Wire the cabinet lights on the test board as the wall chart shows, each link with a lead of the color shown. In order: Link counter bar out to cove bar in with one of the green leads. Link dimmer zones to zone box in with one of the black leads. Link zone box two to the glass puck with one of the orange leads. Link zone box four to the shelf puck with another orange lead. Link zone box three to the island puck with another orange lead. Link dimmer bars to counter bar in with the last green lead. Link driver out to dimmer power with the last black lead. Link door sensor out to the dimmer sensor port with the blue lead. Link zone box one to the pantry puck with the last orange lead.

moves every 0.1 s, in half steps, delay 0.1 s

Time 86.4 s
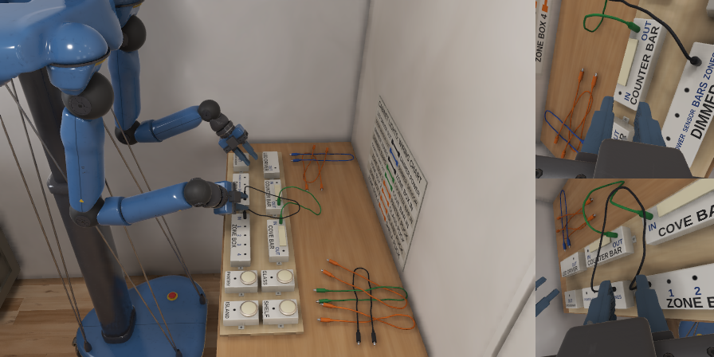C537 R484727520549563560500569427026e377708487 L489727578562577484422562495026e378709596

R551482469538506540500 L560486542553542509500
R548484471536502544500 L555488541549544514500
R544486476534498545500 L552488535546546518500
R538490481531496544500 L547492531544548521500
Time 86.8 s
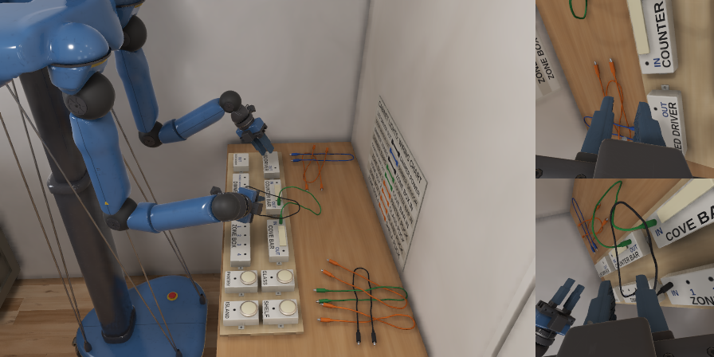C537 R495723513533556576472583451026e400710486 L502724588553585498424549543026e400709594

R532494487528492546500 L537494525538548527500
R522496490525490545500 L526496518533548530500
R510496494522492540500 L517498509527544528500
R503498498515494531500 L506498503519534522500
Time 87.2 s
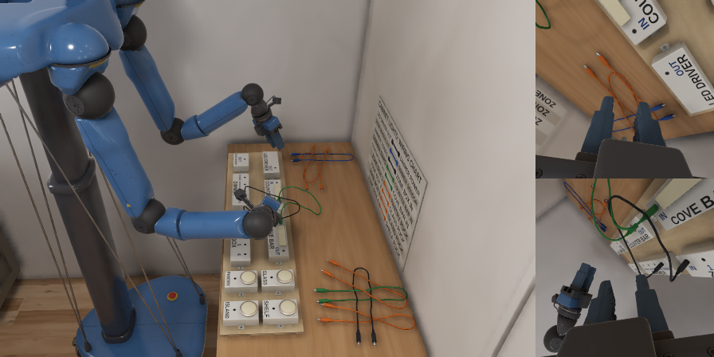C537 R502722510510545589446577467026e420706480 L511723594537593507441517579026e419706593

R500498500506496515500 L499498503509516511500
hold
L498498501500500500500
hold
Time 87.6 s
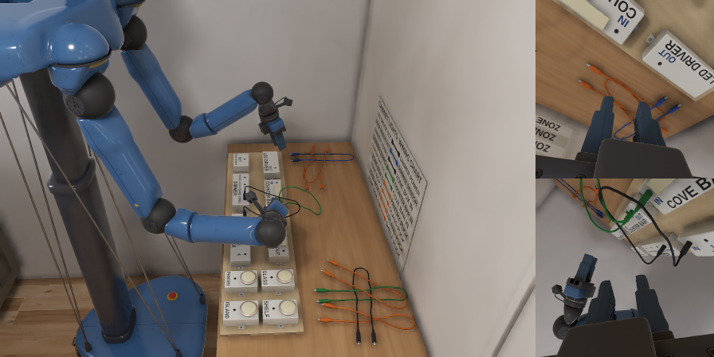C537 R503721509501539592436571471026e426704478 L512723594528595510453504588026e425704592

B501499500
B504495500
B510489500
B516483500
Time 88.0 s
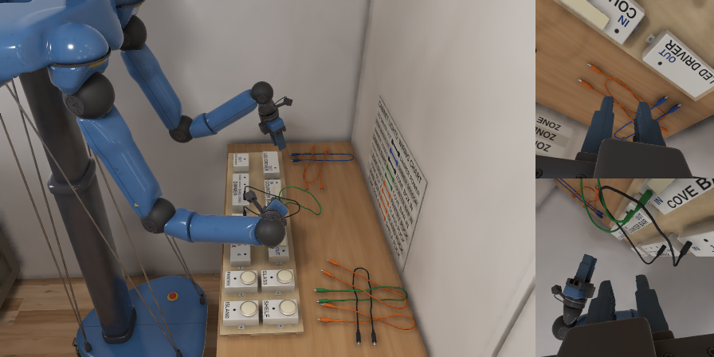C537 R503721509502540592436571470026e426704477 L512722594528595510453504588026e426703591

B521477500
B526472500
B529468500
B532466500
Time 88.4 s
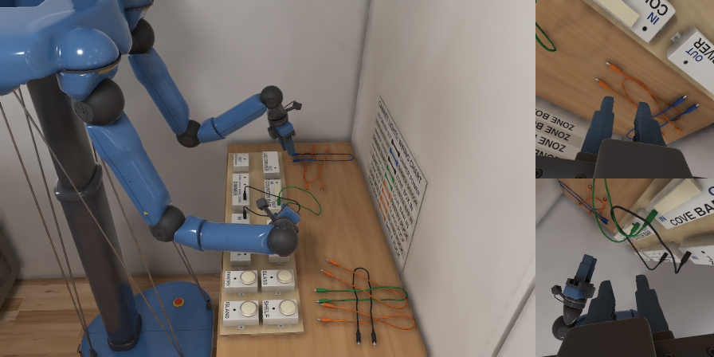C537 R513721500502540592436571471026e435704468 L522722584528595510453504588026e435703582

B533464501
B533464501
B531465500
B530468500
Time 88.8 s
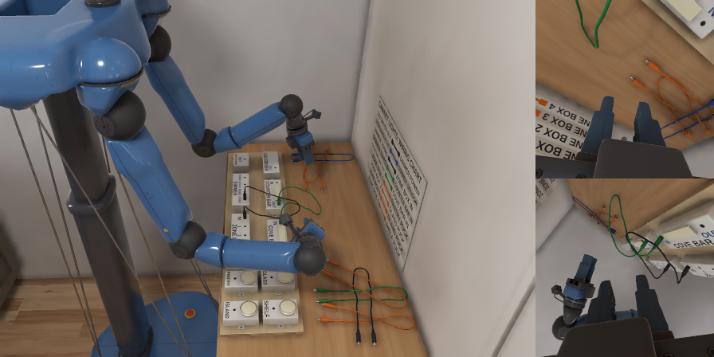C537 R528721485502539592436571470026e451704453 L537723569528595510453504588026e450703567

B527470500
B523474500
B518480500
B513487500
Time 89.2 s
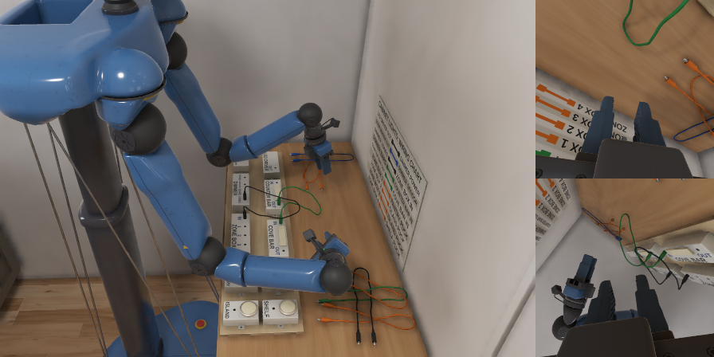C537 R541722471501539592436571471026e463704440 L550723556528595511453504588026e462703554

B508492500
hold
hold
hold
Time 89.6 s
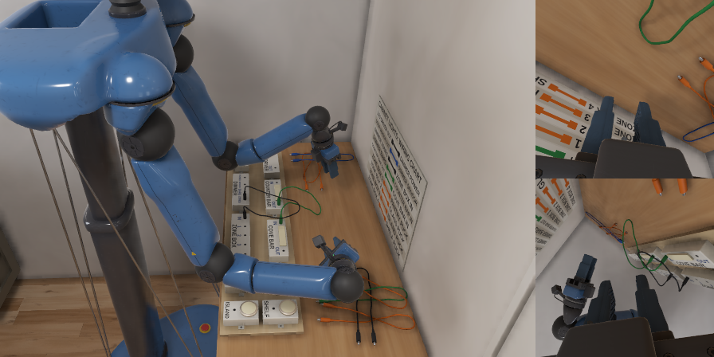C537 R545722467501539592436571471026e467704436 L554723552528595511453504588026e467703550

hold
hold
hold
hold
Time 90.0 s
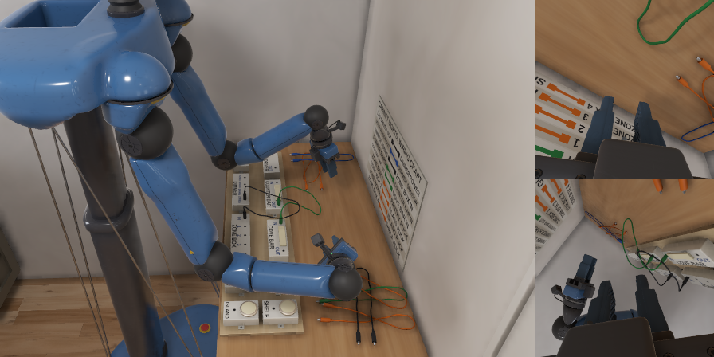C537 R544721468502540592436571470026e467704436 L553722553528595510453504588026e466703550

hold
L498498501
hold
R504510503497498504500
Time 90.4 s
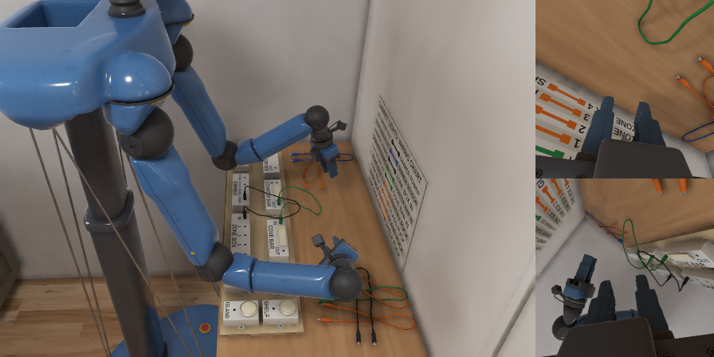C537 R545721468502539592436571470026e467704436 L553722552528595510453504588026e466703550

R512534509493496513500
R522558520485490522500
R531580526469484531500
R528590530455480534500
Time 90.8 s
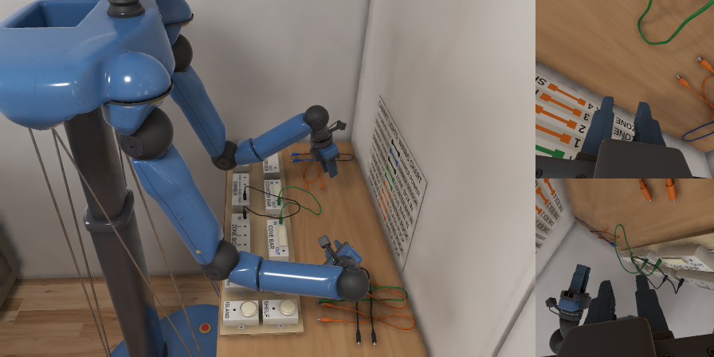C537 R547729470494545589431563464026e473702436 L553722552528595511453504588026e466703550

R516588525447476532500
R503580519444476527500
R497572515444476519500 L498500501
R495558512449478512500
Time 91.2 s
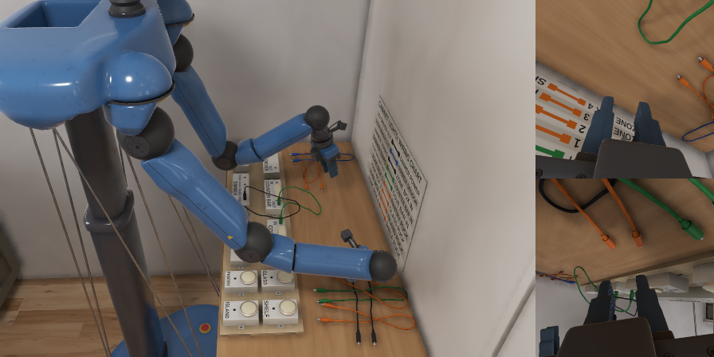C537 R551748476466569564429526434026e493691442 L554722552528595511453504588026e466703550

R495540507462482505500
R495526503475488500500
hold
R500502500497500499500
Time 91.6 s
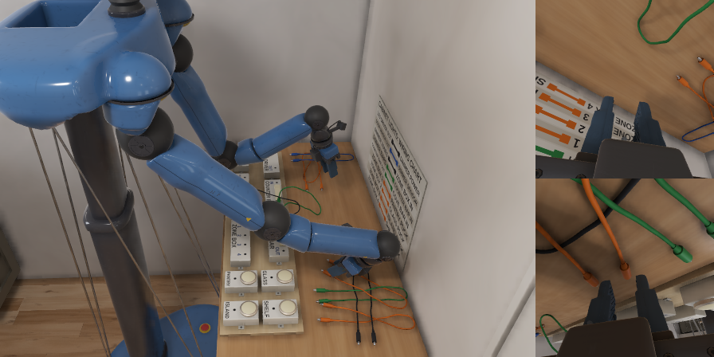C537 R550758478455581536439501421026e502683450 L553723553528595510453504588026e466703550

hold
hold
R495510503
R490520506
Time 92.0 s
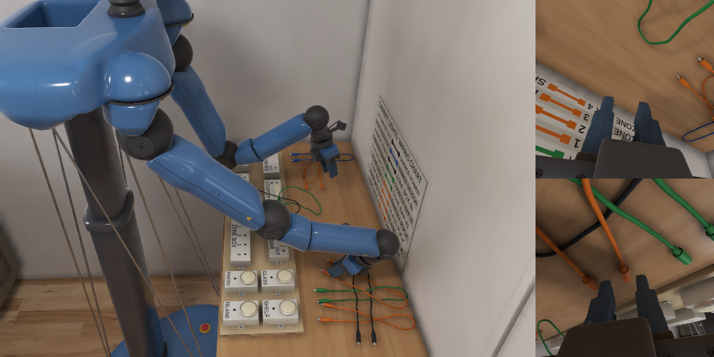C537 R550758478455582535439500421026e502683450 L553722552528595511453504588026e466703550

R487524510
R487522510
R490514508
R494508506
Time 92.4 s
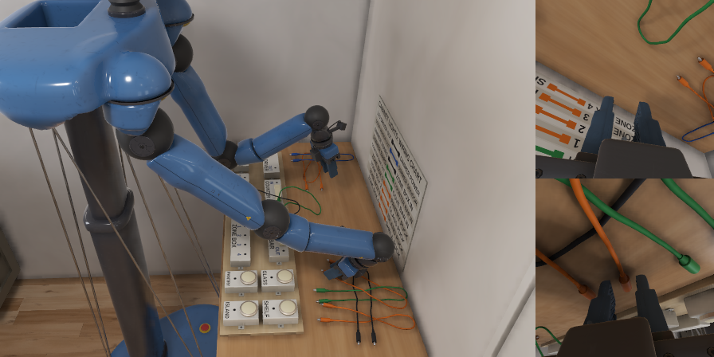C537 R547763479455582535439500421026e501684451 L553723553528595510453504588026e466703550

R497504502
R498502501500500500475
hold
R500500500
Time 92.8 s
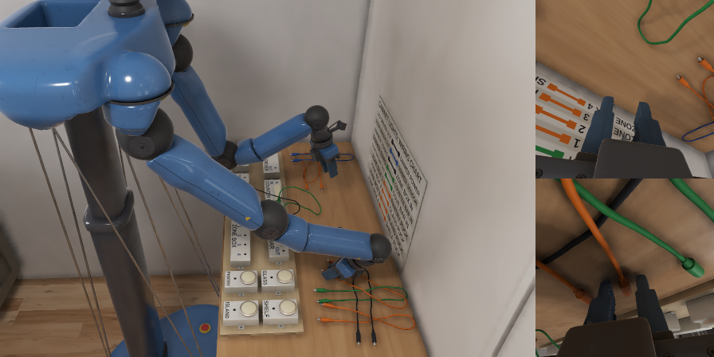C537 R547765480455582535439500421026e500684452 L553722552528595510453504588026e466703550

hold
hold
hold
hold
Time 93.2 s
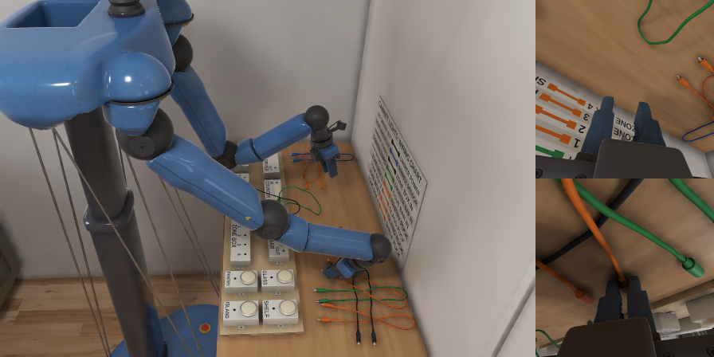C537 R547765480455582535439500421011e501684452 L553722552528595510453504588026e466703550

hold
R505468502510492494500
R515434503519482485500
R540410503519480469500
R565394505518480454500
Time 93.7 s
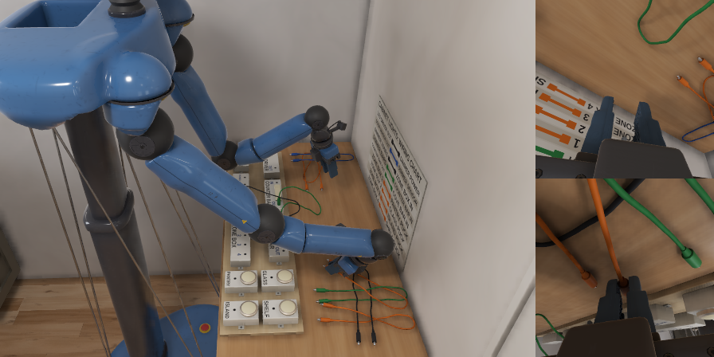C537 R549758480457582538444509418011e497687451 L554723553528595510453504588026e466703550

R575380504515482444500
R577376498510486440500
R567378493505488440500
R551382488501490444500
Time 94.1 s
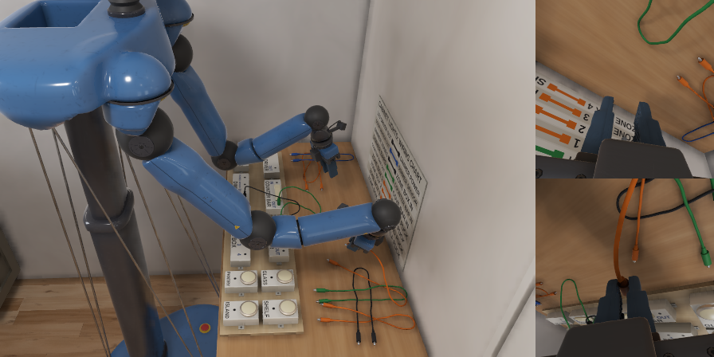C537 R564732481487589543465537414010e493691449 L553722552528595510453504588026e466703550

R537394484496494452500
R526408485496494459500
R519420485495496466500
R516428484494498469500
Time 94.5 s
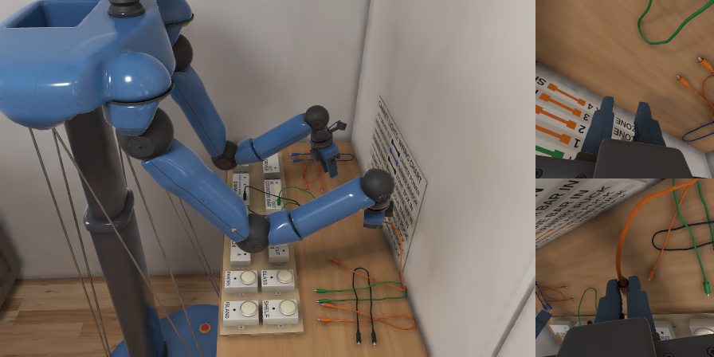C537 R573709478518589542486545412010e491692448 L553722552528595510453504588026e466703550

R513432486493498472500
R510434485493498474500
R510432485492500473500
R509432483492502473500
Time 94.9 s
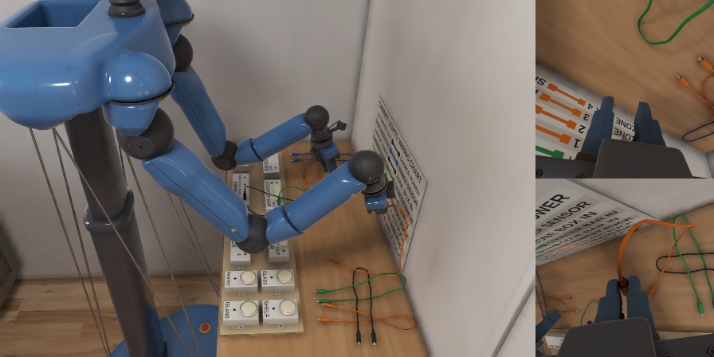C537 R576694474536585538497542409010e491692448 L553723552528595510453504588026e466703550

R507432484493502474500
R507434484493502474500
R507434484492502473500
R506434485492502473500
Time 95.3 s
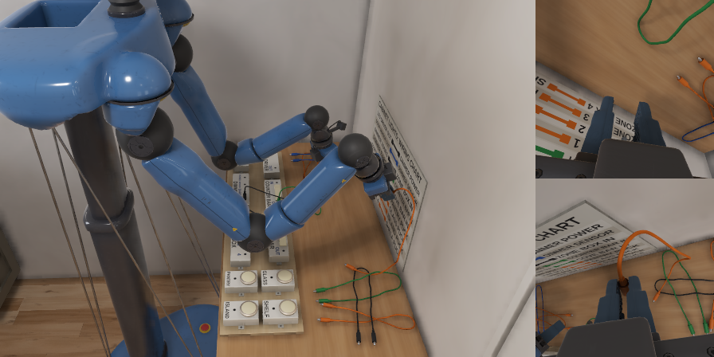C537 R578679471554578533504536407010e492692448 L553722552528595510453504588026e466703550

R506434485492504473500
R506434485492504473500
R504434486493504474500
R503434485493504474500
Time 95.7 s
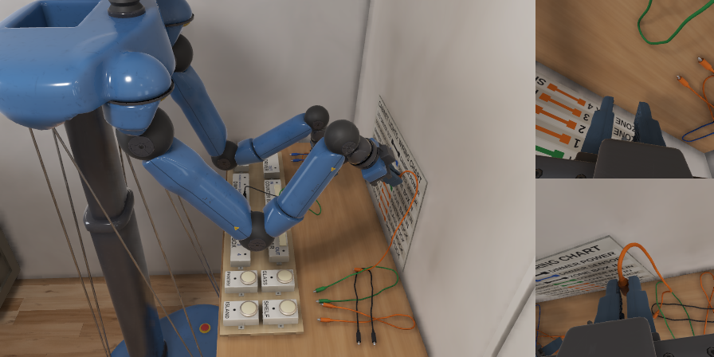C537 R579664467570567526509529405010e493691449 L553723552528595510453504588026e466703550

R503434485492506473500
R503434485490506474500
R502434487490506474500
R500434488490506474500
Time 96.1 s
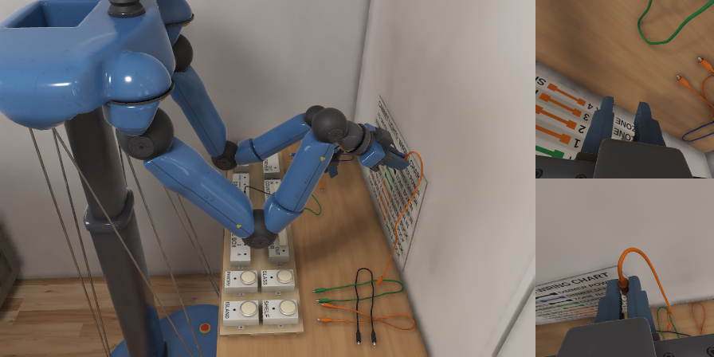C537 R580649464583553520510521403010e495689450 L553723552528595510453504588026e466703550

R500436488490506474500
R501436490490506474500
R501434493490508474500
R499434494490508474500
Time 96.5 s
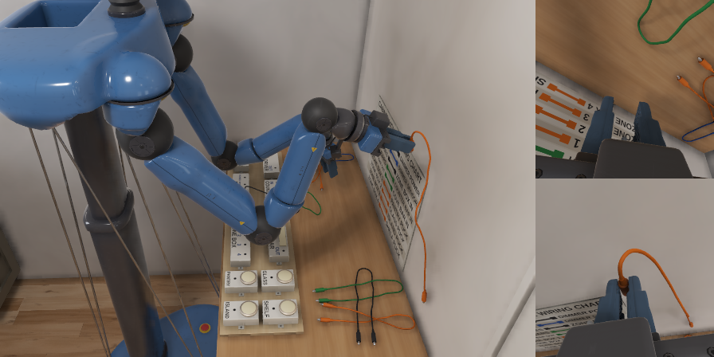C537 R580637462591539513509512401010e496688451 L553723552528595510453504588026e466703550

R501440497488506475500
R500448500487506477500
R498466501492504486500
hold
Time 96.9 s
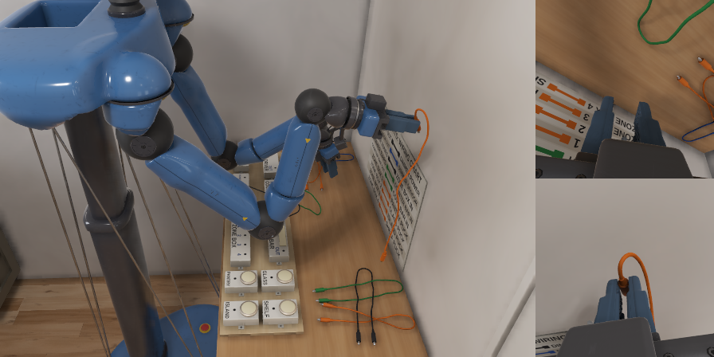C537 R580623461598521506505502400010e498686454 L553722552528595510453504588026e466703550

hold
hold
hold
hold
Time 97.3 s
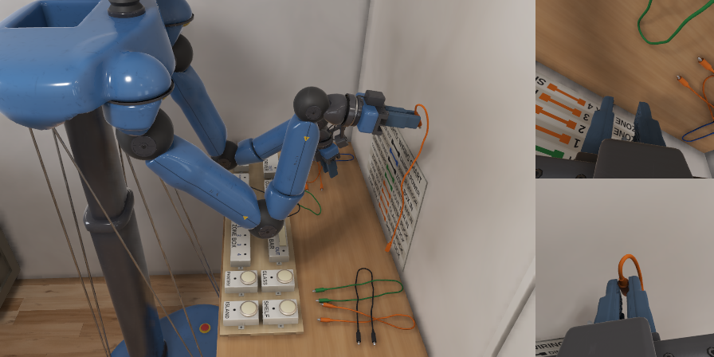C537 R580620461598517504504500400010e498686455 L553722552528595510453504588026e466703550

hold
hold
hold
hold
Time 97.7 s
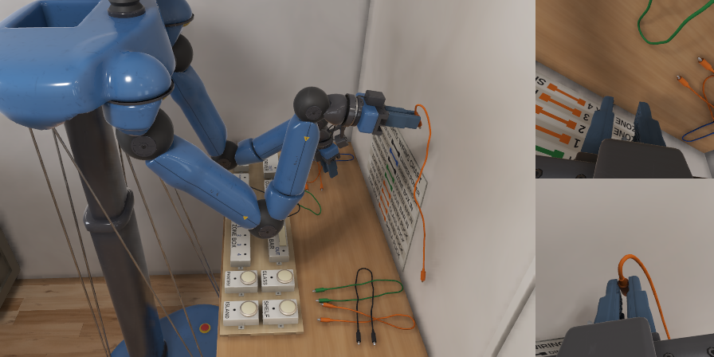C537 R580620461598517504504500400010e498686454 L553723552528595510453504588026e466703550

hold
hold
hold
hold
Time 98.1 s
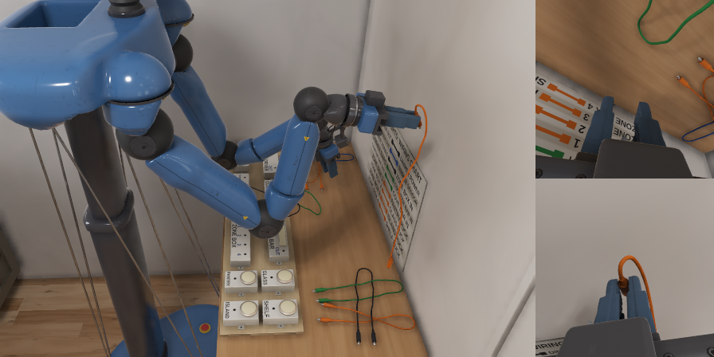C537 R580620461598517504504500400010e498686454 L553723552528595510453504588026e466703550

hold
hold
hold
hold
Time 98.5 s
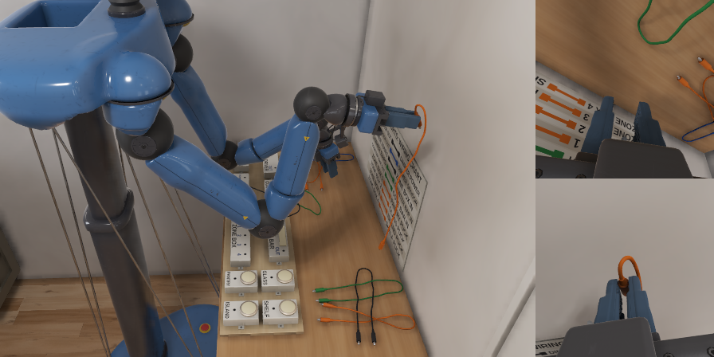C537 R580620461598517504504500400010e498686454 L553723552528595510453504588026e466703550

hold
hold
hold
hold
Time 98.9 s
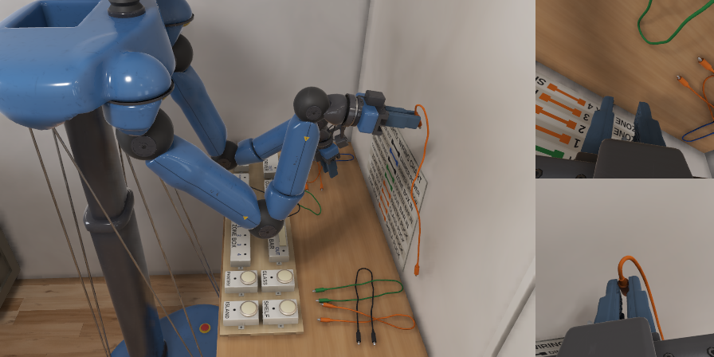C537 R580620461598517504504500400010e498686454 L553723552528595510453504588026e466703550

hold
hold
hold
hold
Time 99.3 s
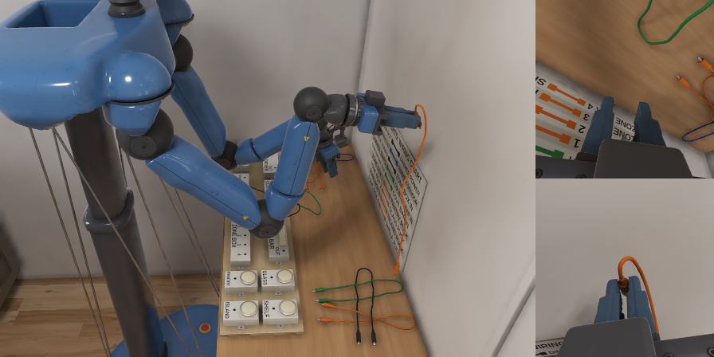C537 R580620461598517504504500400010e498686454 L553723552528595510453504588026e466703550

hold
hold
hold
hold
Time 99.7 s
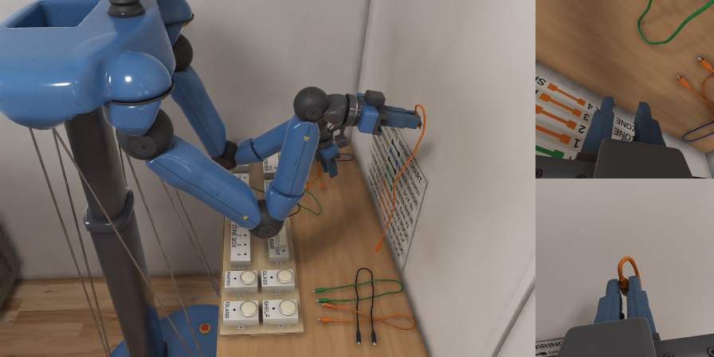C537 R580620461598517504504500400010e498686454 L553723552528595510453504588026e466703550

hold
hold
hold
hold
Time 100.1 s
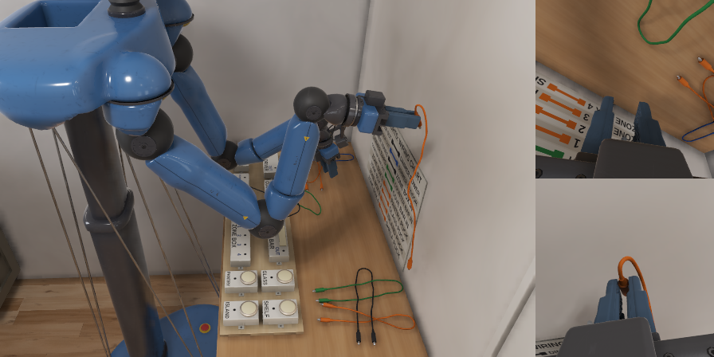C537 R580620461598517504504500400010e498686454 L553723552528595510453504588026e466703550

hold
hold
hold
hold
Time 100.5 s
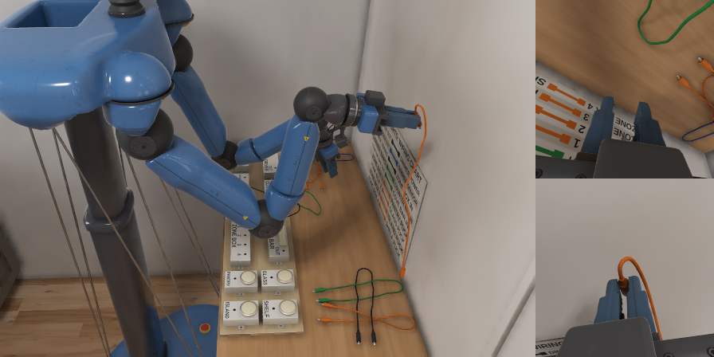C537 R580620461598517504504500400010e498686454 L553723552528595510453504588026e466703550

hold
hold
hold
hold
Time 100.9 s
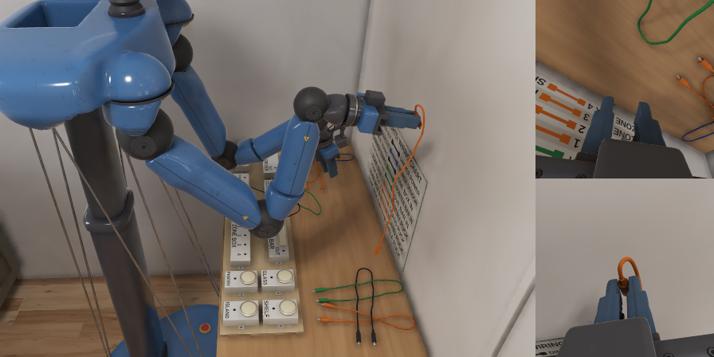C537 R580620461598517504504500400010e498686454 L553723552528595510453504588026e466703550

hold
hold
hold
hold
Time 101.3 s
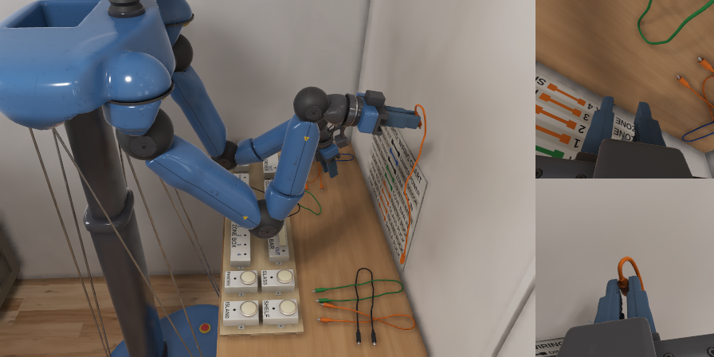C537 R580620461598517504504500400010e498686454 L553723552528595510453504588026e466703550

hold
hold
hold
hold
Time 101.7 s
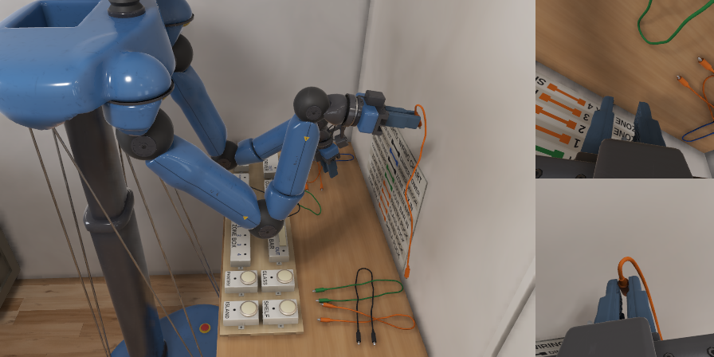C537 R580620461598517504504500400010e498686454 L553723552528595510453504588026e466703550

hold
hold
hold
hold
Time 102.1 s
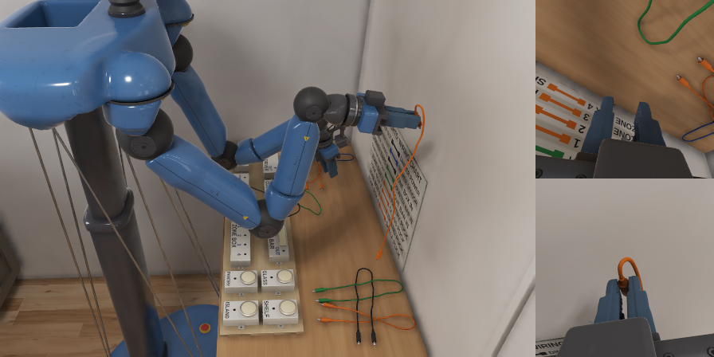C537 R580620461598517504504500400010e498686454 L553723552528595510453504588026e466703550

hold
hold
R499500503
R500500516498496501500
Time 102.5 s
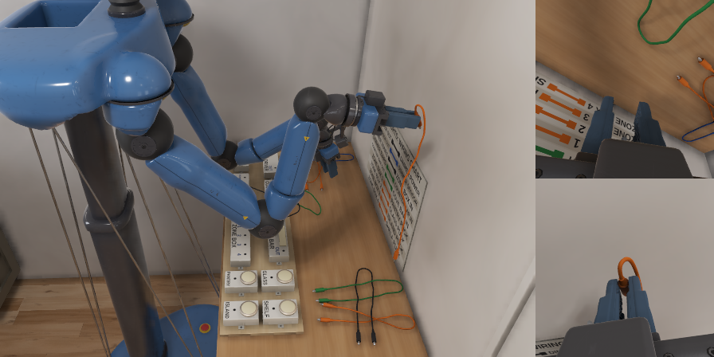C537 R580620461598517504504500400010e498686454 L553723552528595510453504588026e466703550

R500502532499490503500
R498508547498486505500
R500514557498484508500
R503520563497484511500
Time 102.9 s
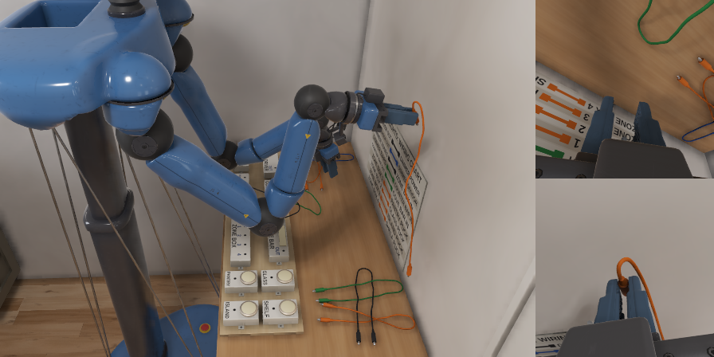C537 R580622467598520510511499401010e498686457 L553722552528595510453504588026e466703550

R505522563495482512500
R502526574495478512500
R500530587494476515500
R497534602493472516500
